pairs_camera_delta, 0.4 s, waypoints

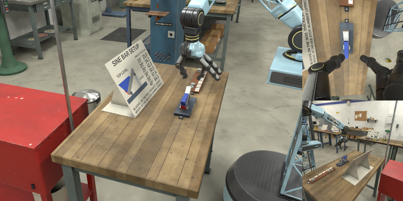R 197 -122 1377, 8 84 54, 94 12 -32, 45, tips 0 -35 176, 30 124 157, 0 33 178, -30 125 157. Camera 782, 1 -87 -49

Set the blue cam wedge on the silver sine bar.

position x=+3 y=-4 z=-2 rotation rx=+0.1 ry=+0.2 rz=-0.2 grip=+1 thumb thumb_x=+0 thumb_y=+0 thumb_z=+0 index index_x=+0 index_y=+0 index_z=+0 ring ring_x=+0 ring_y=+0 ring_z=+1
